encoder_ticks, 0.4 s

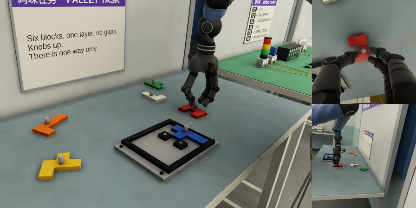R joints 120 38 -120 136 -66 8 -50, 536 -164 49, 0 0 -100, -58 -81 0, 23, tips 0 -24 176, 15 22 178, -15 22 178. Torso joints 603. Camera 276 710 426, 40 -82 -41, -88 -47 7
3414,2477,683,3599,1293,2142,1478,23,0,-24,176,15,22,178,-15,22,178,603

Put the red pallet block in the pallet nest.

3396,2477,677,3594,1297,2128,1472,11,0,-20,176,15,14,178,-15,15,178,603
